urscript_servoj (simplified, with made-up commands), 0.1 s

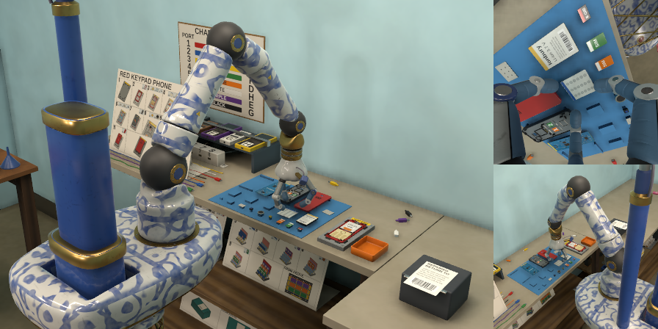R joints 1 32 -9 114 9 34 -136, 482 -63 36, 0 0 -100, -50 87 0, 55, tips 0 -35 137, 31 18 137, -31 17 136. Torso joints 512. Base. Camera -785 -1014 838, 69 61 -39, 66 -75 0
servoj([0.0192, 0.5566, -0.1604, 1.9926, 0.1492, 0.5983, -2.3730])
rq_move(157)
set_thumb([0.000, -0.035, 0.137])
set_index([0.031, 0.018, 0.137])
set_middle([-0.031, 0.017, 0.136])
set_torso([0.512])
set_base([0.000, 0.000, 0.0000])

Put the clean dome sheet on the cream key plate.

servoj([0.0157, 0.5532, -0.1537, 1.9992, 0.1533, 0.5942, -2.3691])
set_thumb([0.000, -0.036, 0.137])
set_middle([-0.030, 0.018, 0.137])
set_base([0.000, 0.000, -0.0001])
